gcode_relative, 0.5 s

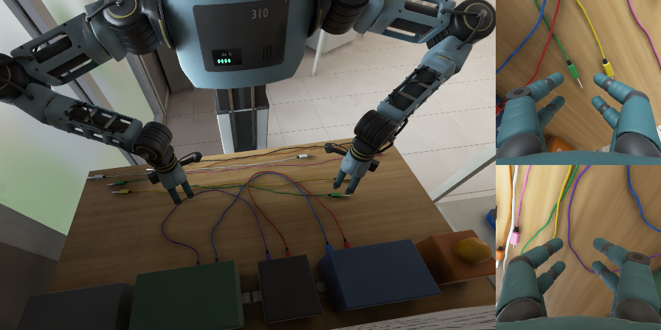R 282 -226 88, 0 1 -100, 92 39 0, 38, tips 19 -27 131, 19 27 131, -19 28 131, -19 -27 131. L 320 267 82, 0 0 -100, -79 61 0, 38, tips 19 27 131, 19 -27 131, -19 -28 131, -19 28 131. Base. Camera 642 -50 674, -59 5 -81, 13 99 -4

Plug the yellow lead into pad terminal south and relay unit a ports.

T1 G91 G1 X-54.7 Y-116.9 Z-16.9 A0.1 B-0.2 C-21.7 S38.4
T2 G91 G1 X-42.6 Y27.0 Z-13.7 A0.2 B0.1 C22.3 S38.1
